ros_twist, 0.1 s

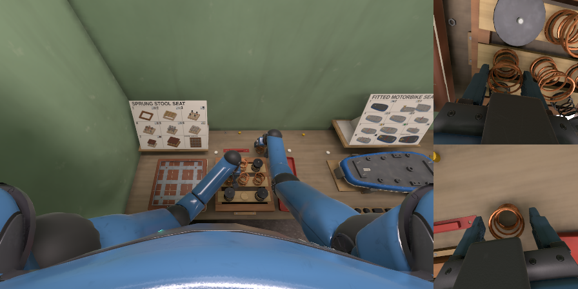R 644 -292 68, 34 0 -94, 1 -100 0, 76. L 411 -66 112, 1 0 -100, 0 -100 0, 55. Base. Head 0 58. Camera 99 0 947, 53 0 -85, 0 -100 0

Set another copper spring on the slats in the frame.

right_twist: {linear: {x: 0.000, y: 0.000, z: 0.000}, angular: {x: 0.00, y: 0.00, z: 0.00}}
right_gripper: {position: 0.036}
left_twist: {linear: {x: 0.000, y: 0.000, z: 0.000}, angular: {x: 0.00, y: 0.00, z: 0.00}}
left_gripper: {position: 0.070}
cmd_vel: {linear: {x: 0.000, y: 0.000}, angular: {z: 0.00}}
head: {pan: 0.00, tilt: 0.00}
